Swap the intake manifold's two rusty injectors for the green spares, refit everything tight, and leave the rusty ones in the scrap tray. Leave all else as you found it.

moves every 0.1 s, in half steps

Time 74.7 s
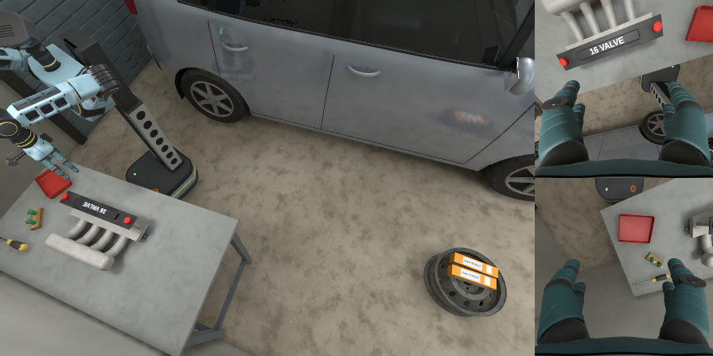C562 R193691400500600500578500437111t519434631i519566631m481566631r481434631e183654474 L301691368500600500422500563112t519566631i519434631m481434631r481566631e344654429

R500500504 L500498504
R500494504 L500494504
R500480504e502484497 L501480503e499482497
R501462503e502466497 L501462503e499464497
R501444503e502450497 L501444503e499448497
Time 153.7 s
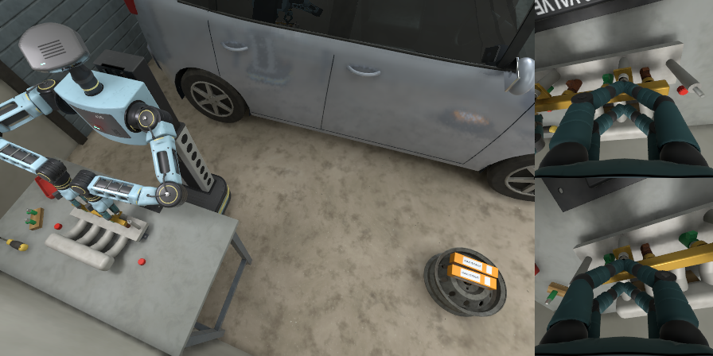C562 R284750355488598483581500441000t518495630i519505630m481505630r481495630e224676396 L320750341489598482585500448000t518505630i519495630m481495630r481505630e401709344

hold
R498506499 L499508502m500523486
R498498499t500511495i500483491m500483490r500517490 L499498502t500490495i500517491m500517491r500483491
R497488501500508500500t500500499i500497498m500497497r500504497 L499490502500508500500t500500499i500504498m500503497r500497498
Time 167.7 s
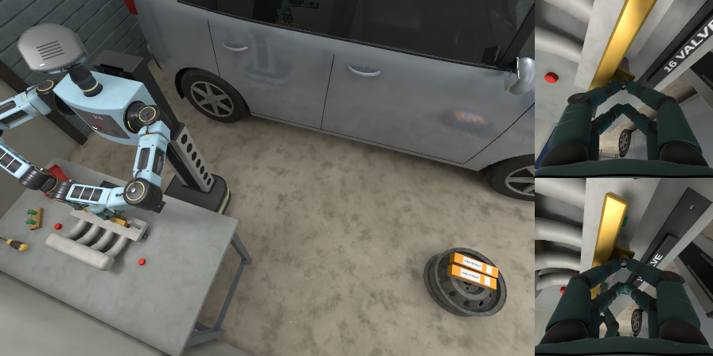C562 R290751359528596504487500599004t518490631i519510631m481505630r481494630e218680404 L325751346528596508473500596005t518510631i519489632m481493631r481504631e386691337

R496498518501350498500 L497500517498352499500
R494498517500350500500 L497500517500352500500
R491498514500352500500 L493500515500352500500
R488498511500352500500 L487498509500352500500
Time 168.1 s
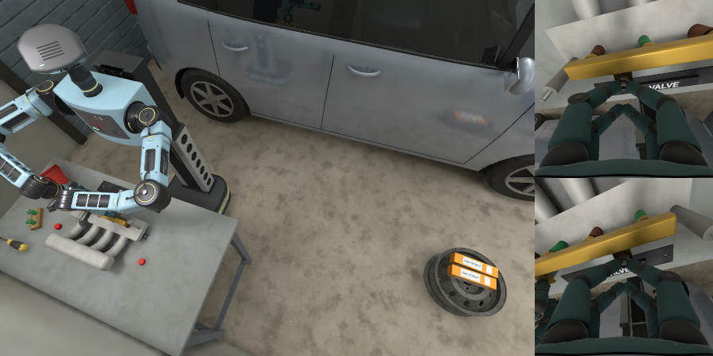C562 R288751362515596524416500554004t518490631i519510631m481505630r481494630e223681397 L324751349512596526410500543005t518510631i519489632m481493631r481504631e393695338

R487498506500352500500e544496457 L485500505502352501500
R485498502500352500500e540486463 L485500502502352501500
R484498499500352500500 L487498499502352501500
R485498498500352500500 L487498494500352500500
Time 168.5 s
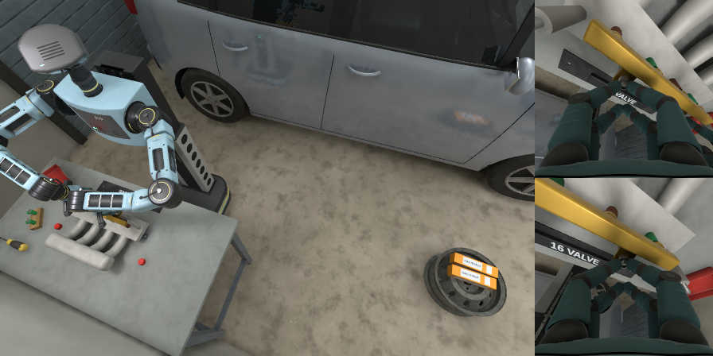C562 R285751362492596528404500472004t518490631i519511631m481505630r481494630e230679391 L321751349488596526409500459005t518511631i519490631m481493631r481504631e403696340

R485498493502352501500 L488498493500352500500e545498514
R489498491502352501500 L490498489500352500500e537496512
R491500487500352500500 L494498487501352503500
R494500487500352500500 L496498488501352503500
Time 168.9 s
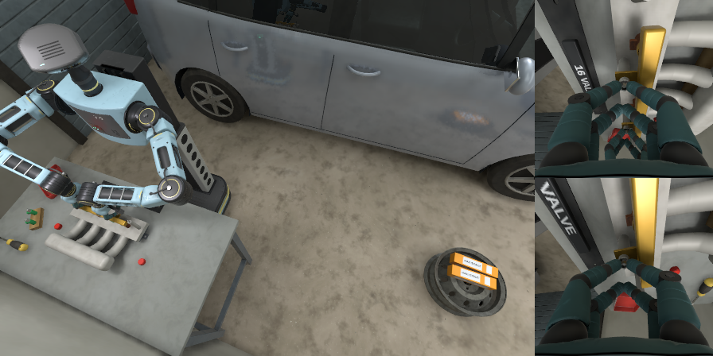C562 R283751360473596512459500409004t518490631i519511631m481505630r481494630e233677388 L319751346473596508471500404005t518510631i519489632m481493631r481504631e410696342

R497500486500352500500 L497498486502352501500
R501498487500352500500 L501498487500352500500
R506498487500352500500 L503498488499352502500
R507498488500360500500e473476528 L503498488499358502500e456520491
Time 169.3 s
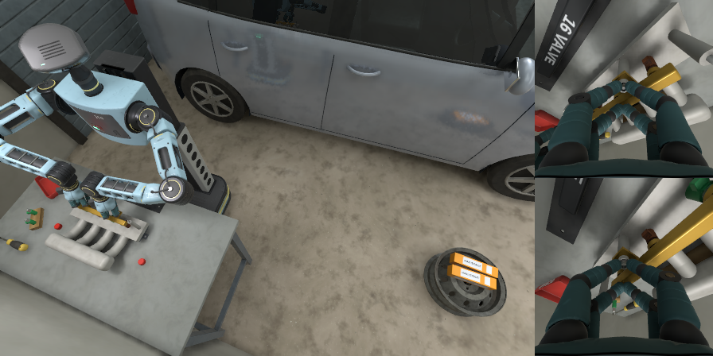C562 R283751357474596487543500410005t518490631i519511631m481505630r481494630e230674391 L320751344476596485553500415002t518509631i519490631m481493631r481504631e408699342

R505492492500400500500 L499492490499398502500
R503486495 L498484492
R501482498 L495480492
R500482500 L498482496498494499500t500494498i500509496m500511495r500488494
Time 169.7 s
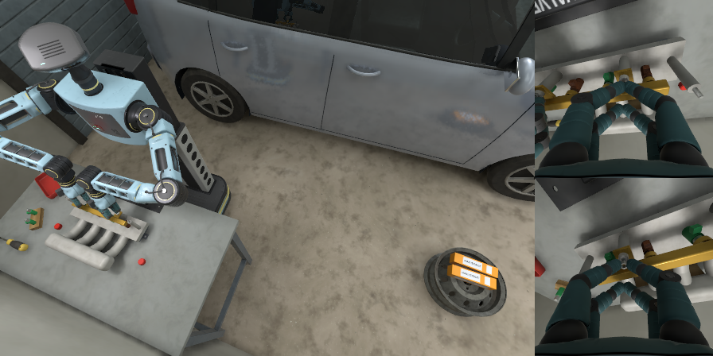C562 R284749355481596477577500436005t518490631i519511631m481505630r481494630e227671394 L320749342484596476584500446000t519507630i519495629m481493631r481504631e404700341

hold
R501490506 Lt500493497i500510495m500513494r500487493
L502496504500500500500i500511495m500514494r500486493
R501498503 Lm500514494
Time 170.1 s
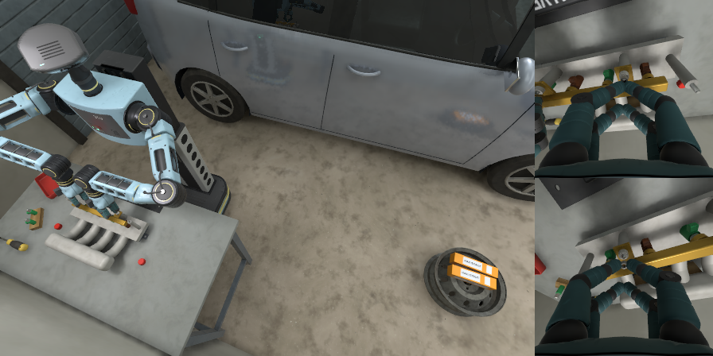C562 R284747355481596477577500436005t518490631i519511631m481505630r481494630e227670394 L320747342484596475585500447000t519506630i519495629m481493631r481504631e403700341

Lm500514493
Lt500493497
Lt500495498i500508497m500510495r500489495
R498496503500502500500 Lt500499500i500501499m500503498r500496498
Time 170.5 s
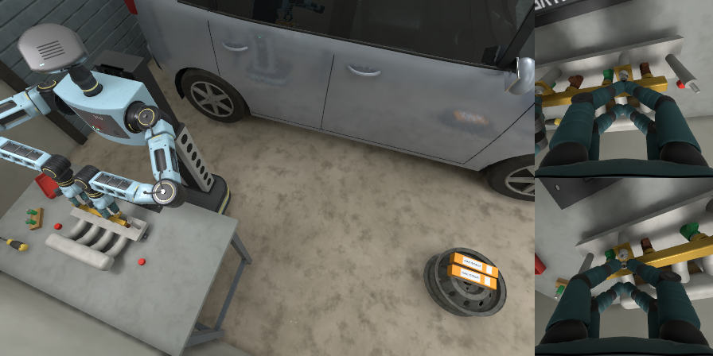C562 R284748355481596478577500436005t518490631i519511631m481505630r481494630e227670394 L320747342484596475585500447000t519506630i519495630m481493631r481505631e403700341

R488484504501514498500 Lt500500499i500501499
R471468508501532494500 Lt500500499i500501499r500496498
R438456516503564488500 Lm500504498r500496498
R404454525505594484500 Lt500499500
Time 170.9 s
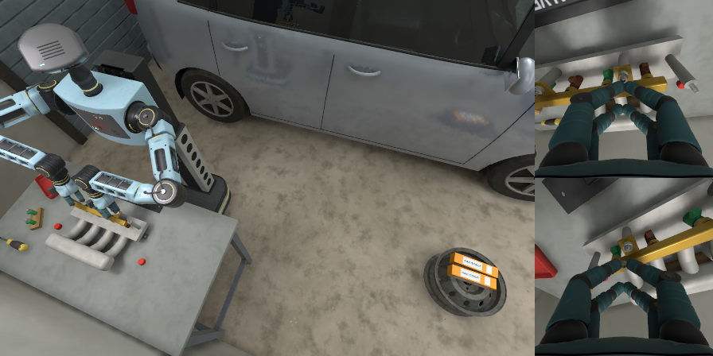C562 R280743356481596482565498424005t518490631i519511631m481505630r481494630e224669398 L320747342484596475585500447000t519508630i519494630m481492631r481505631e403700341

R374466532508616484500
R358484538509626486500 L498498503t500499501i500501501m500502500r500501500
R353510538509632494500 Lt500498501
R361536538510634499500e464522572 Lt500497500i500502501
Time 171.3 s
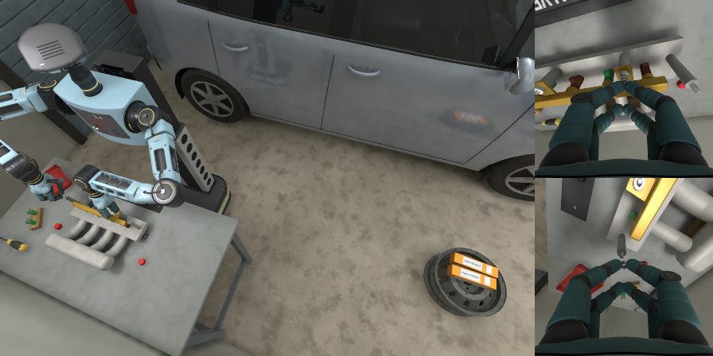C562 R257740361483599499502499400005t518490631i519511631m481505630r481494630e213671414 L320747342484596475585500447000t519508631i519493631m481492631r481507631e403700341

R378574532510630506500 Lt500498499i500503499m500503498r500496498
R399606526510622511500 Lt500494497i500509496m500509496r500489495
R429622519510600514500 Lt500497499i500505498m500504498r500493498
R460592511507564511500 Lr500495498
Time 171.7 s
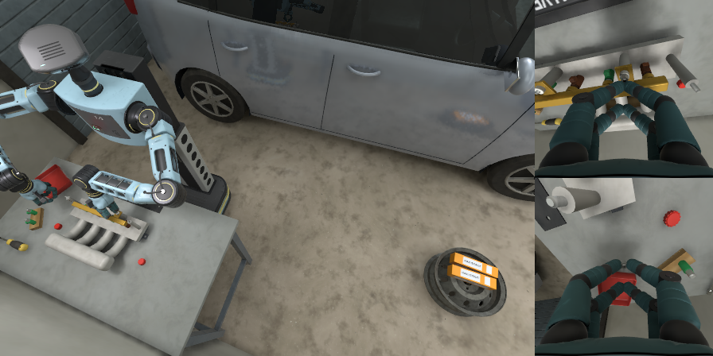C562 R239755366485597517436504423004t518490631i519511631m481505630r481494630e210677418 L320747342484596475585500447000t519507631i519494631m481493631r481505631e403700341

R486550508 Li500504498
hold
hold
hold
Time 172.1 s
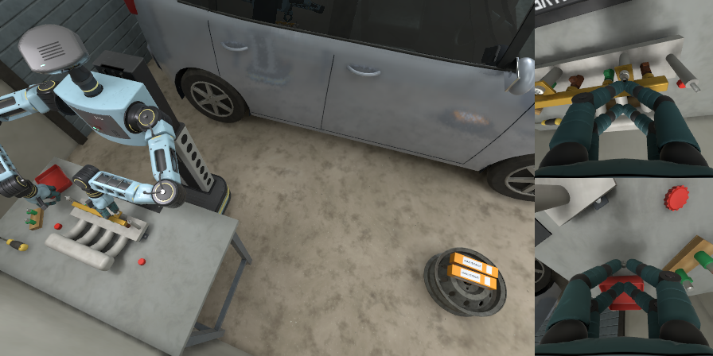C562 R237761366485597520426503432004t518490631i519511631m481505630r481494630e210679417 L320747342484596475585500447000t519507631i519494631m481493631r481505631e403700341

Li500504498m500504498
R500502500500502500500
R496526502501514503500 Lr500496498
R493558503501526506500 Lt500498498
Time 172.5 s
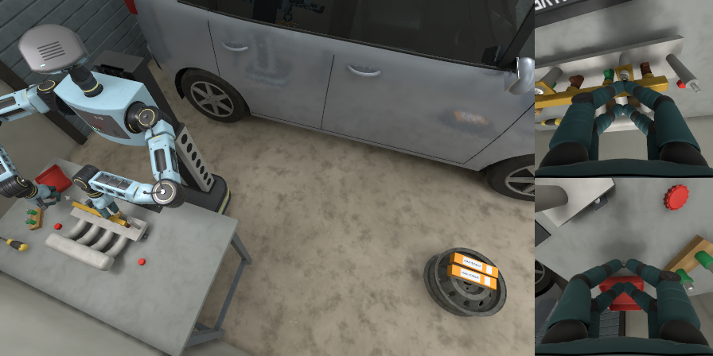C562 R237762366485597521425502434004t518490631i519511631m481505630r481494630e210680417 L320747342485596475585500447000t519507631i519494631m481492631r481505631e403700341

R492582505503534507500 Lm500504498
R496592502503532507500 Lt500498499
R499574502501522506500
R502548501t500508497i500488495m500490495r500510495
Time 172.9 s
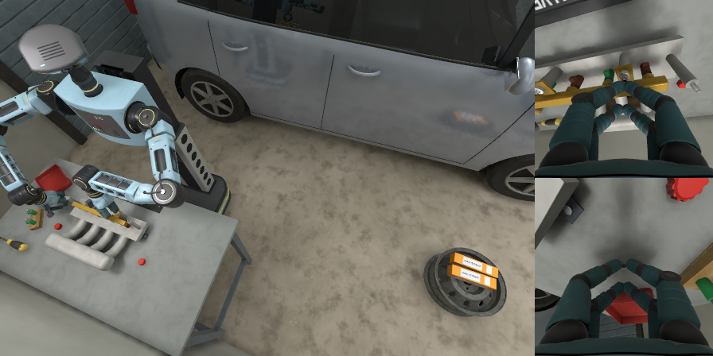C562 R236776367485596526414501448004t518490631i519511631m481505630r481494630e213686412 L320747342485596475585500447000t519507631i519494631m481492630r481505631e403700341

R501522503t500503499i500495498m500496498r500504498 Lt500498499m500503498
Rt500499500i500501500m500501500r500499500
R501502503t500497500i500503500m500503500r500497500 Lm500503499
R501502503500500500500t500495500i500505500m500505500r500495500
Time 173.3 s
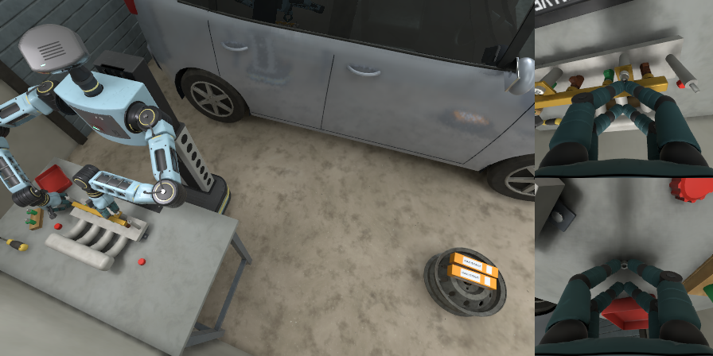C562 R236779367485596525414500450007t518489631i519512631m481507631r481492630e213687411 L320747342484596475585500447000t519507631i519494630m481492630r481505631e403700341

Rt500487500i500512500m500513500r500488500 Li500503498
Rt501486500i500514500m500513500r500488500
Rt501487500i500514500
Rt501491500i500511500m500505500r500495500
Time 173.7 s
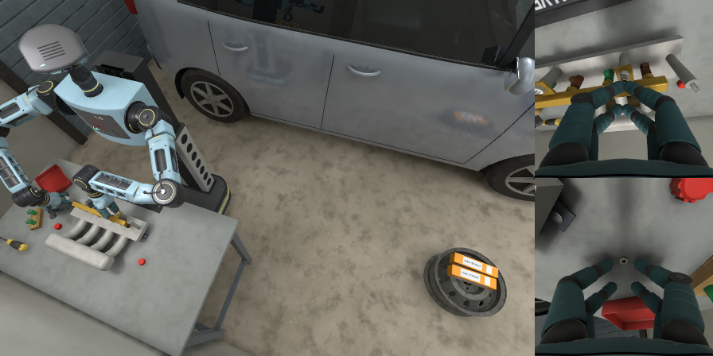C562 R236779367485596525413500450030t519477630i519523630m481519631r481481630e213687411 L320747342485596475585500447000t519507630i519494630m481492630r481505630e403700341

Rt500497501i500503501r500498501
Rt500502500i500496500m500496499r500504499
Rt500507499i500488498m500490497r500510497
Rt500510498i500483496m500485495r500515495
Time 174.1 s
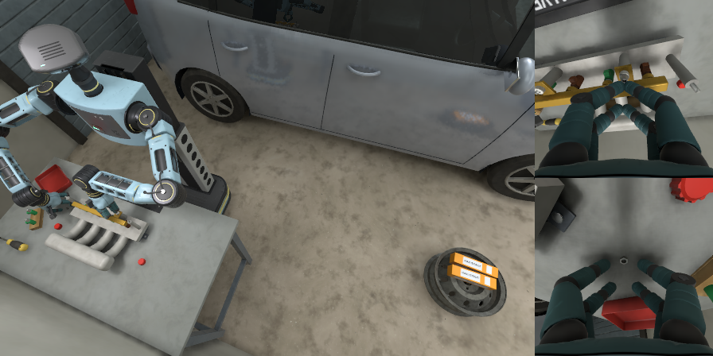C562 R236779367485596525413500450031t519476630i519523630m481517630r481483630e213687411 L320747342484596475585500447000t519507630i519494630m481492630r481505630e403700341

Rr500511496
Rt500498502i500504502m500509503r500491503
Rm500513504
Rt500494503
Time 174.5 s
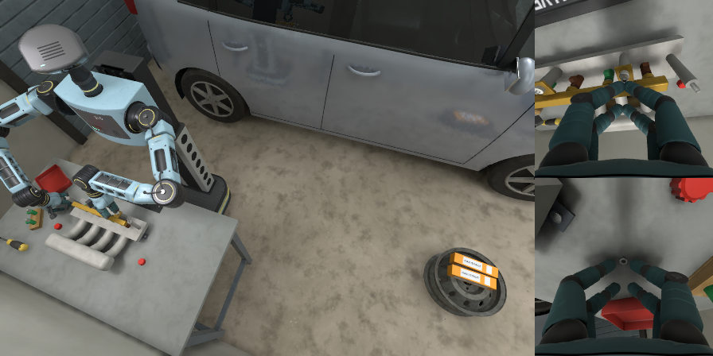C562 R236779367485596525413500450019t519482630i519518630m481516630r481484630e213687411 L320747342485596475585500447000t519507630i519494630m481492630r481505630e403700341

Rt500494502
Ri500502501
L500500500504500498500
Rt500495502 L497502498511500493500
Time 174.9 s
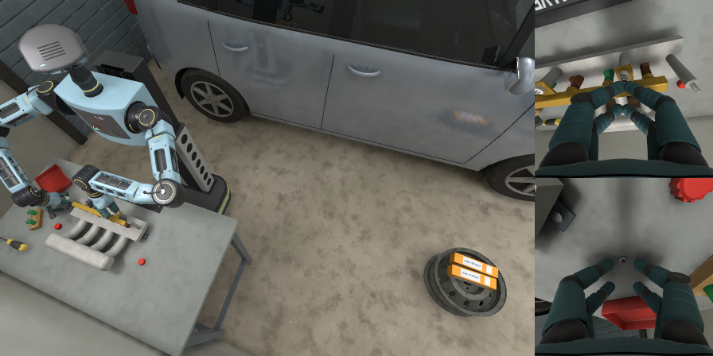C562 R236779366485596525413500450025t519479631i519521631m481521631r481479631e213687411 L320747342485596476585500447000t519507630i519494630m481492630r481505630e403700341

L494502499514518490500
L491502504510558492500
L491500511503594495500t500499500i500502500m500503499r500498499
L493500515500616500500t500504500i500497500m500497500r500505500
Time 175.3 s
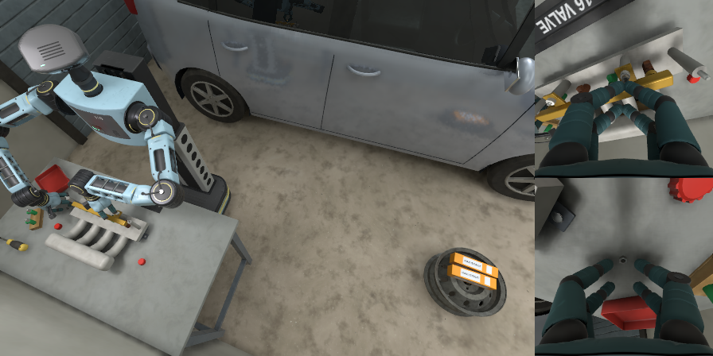C562 R236779366486596525413500450026t519479632i519521631m481521631r481479631e213687411 L318748342485598486568500427000t519507631i519494630m481492630r481505631e402699340

L497500517499624502500t500509501i500490501m500490501r500512501
Rt500496501 L498498518500626504500t500511501i500488501m500488501r500514501
L500498519500628504500t500508500
Rt500495500 L503498518501628503500i500495500m500496500
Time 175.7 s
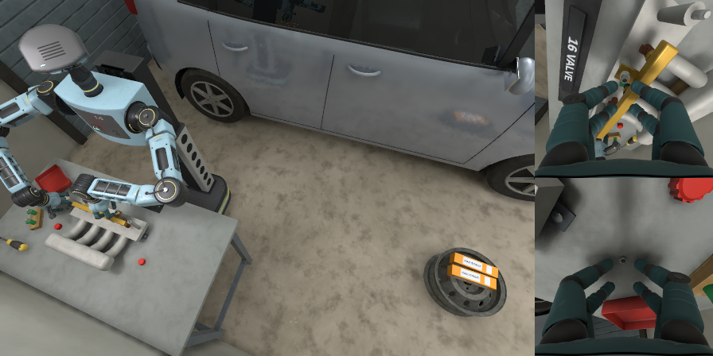C562 R236779366486596525413500450026t519479632i519521631m481521631r481479631e213687411 L318748345478598500502500400018t519517631i519483631m481482631r481518632e406698341

L505500518501628503500t500501500r500502500e498488496
L508500517501628503500
L512500515501628503500r500499500
Rt500499500 L513498513501628503500m500501500
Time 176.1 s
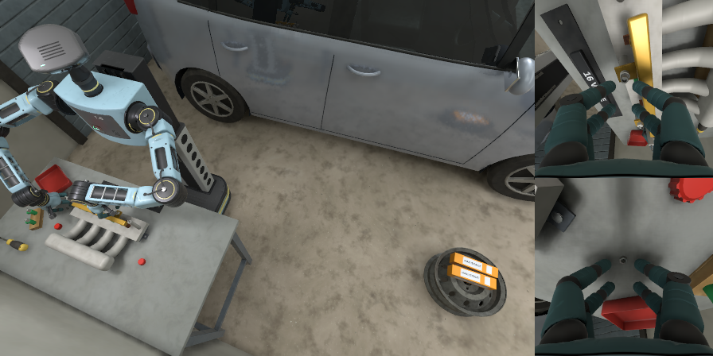C562 R236779366485596525413500450029t519476631i519521631m481521631r481479631e213687411 L319748348482597516434500425021t519519631i519482631m481481631r481519632e405696340

L515498510502628501500
L516500508502628501500t500499500
Rt500500501 L517500503503626499500m500501500r500499500
Rt500501501 L516500501503626499500
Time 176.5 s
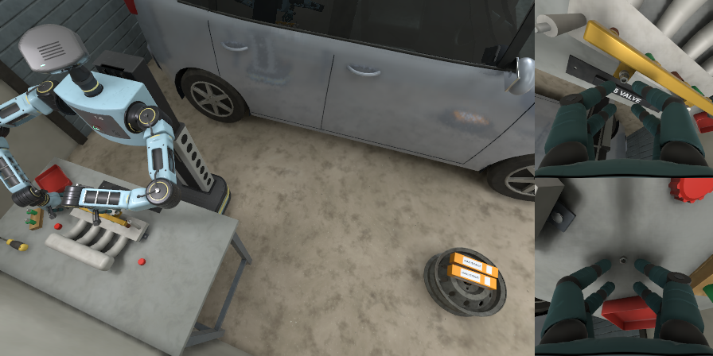C562 R236779366485596525413500450029t519476631i519522631m481521631r481479631e213687411 L322748350497597525401500489020t519518631i519482631m481482631r481519632e399696339

L515498498503628499500
Rt500501500 L515498495503628499500
Rt500501500 L513500494503628499500
L511500490501628498500i500501500
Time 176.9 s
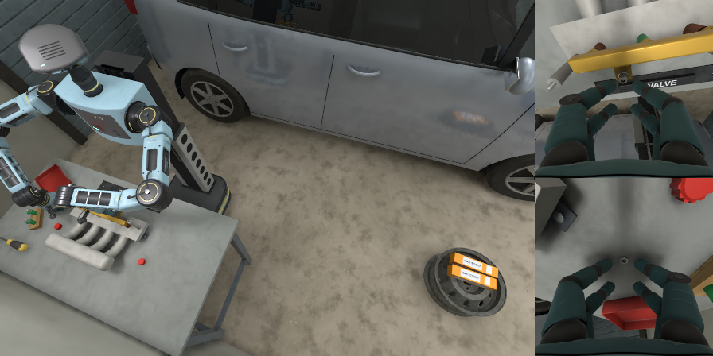C562 R236779367486596525414500450028t518477631i519522631m481521631r481479631e213687411 L325748349515596521419500559020t519518631i519482631m481482631r481518632e392695337

L509500489501626498500e465462492
Rt500502500 L506498487501626498500e469456493
L504498486499626497500
Ri500499500 L501498487499628497500
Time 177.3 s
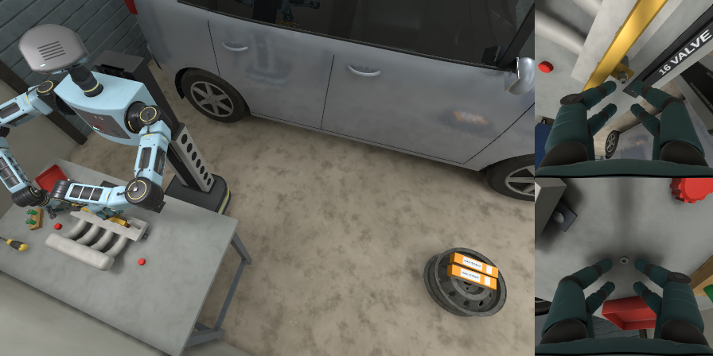C562 R236779367486596525414500450028t518477632i519522631m481521631r481479631e213687411 L326748346527596505480500598019t519518631i519482631m481482631r481518632e387689336

L499500487499628497500
L497500486499628497500
Rt500503499 L495500490499608497500
L497498493499570497500
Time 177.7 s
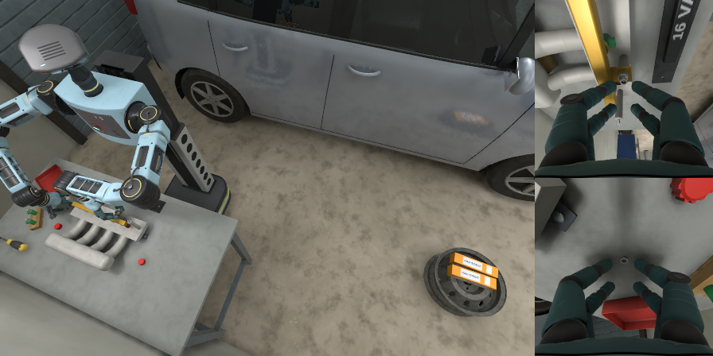C562 R236779367486596525414500450027t518478631i519521631m481521631r481479631e213687411 L325748343525596485550500587019t519518631i519482631m481482631r481518632e386686336

hold
hold
Rt500499500
hold
L501500503
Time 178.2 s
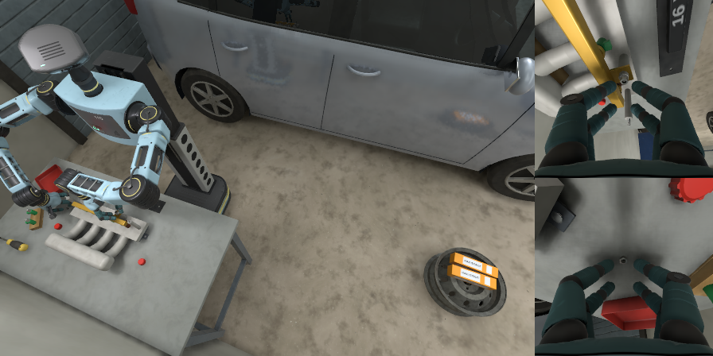C562 R236779366485596525413500450024t518480631i519521631m481521631r481479631e213687411 L325748343523596482562500579019t519518631i519482631m481482631r481518632e386685336

Ri500501500 L501506503
L503514502
Rt500499501 L502516501
L502516501t500495500i500505500m500505500r500494500
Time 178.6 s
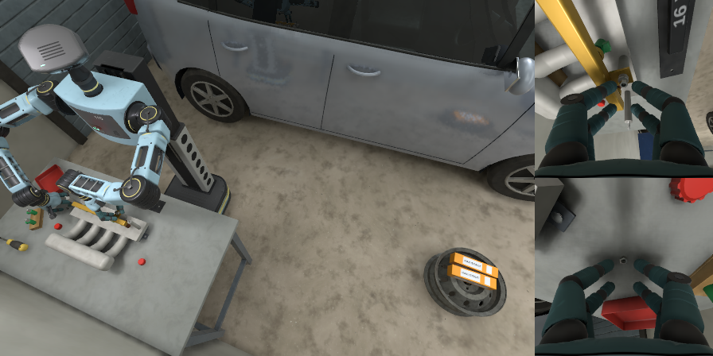C562 R236779367485596525413500450025t518480631i519521631m481521631r481479631e213687411 L325750343523596482562500579017t519517631i519484631m481482631r481518632e386686336

Rt500498501
Lt500494500i500503501m500505500r500494500
L502502501t500494500i500499501m500505500r500494500
Lt500499500m500505500r500494500
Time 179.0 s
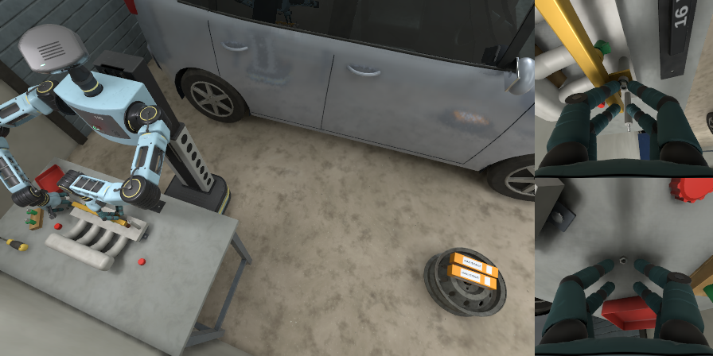C562 R236779367486596525413500450025t518480631i519521631m481521631r481479631e213687411 L325751343523596482562500579008t519512632i519487631m481488631r481510632e386686336

Rt500497501 Li500498500m500505500r500494499
Lm500505500r500495499
Ri500501501 Lm500505500
Rt500496501 Lt500495498i500505499m500505498r500495498
Lt500491497i500510497m500510495r500490495
